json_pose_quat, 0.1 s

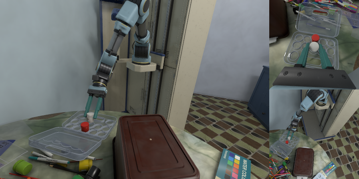R 523 -603 54, 57 -45 -69, -62 -78 0, 33. Camera 1070 -707 415, -79 47 -39, 48 87 6
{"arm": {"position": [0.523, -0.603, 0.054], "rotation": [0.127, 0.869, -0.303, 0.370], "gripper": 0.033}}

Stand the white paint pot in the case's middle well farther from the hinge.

{"arm": {"position": [0.523, -0.603, 0.049], "rotation": [0.126, 0.869, -0.304, 0.369], "gripper": 0.025}}
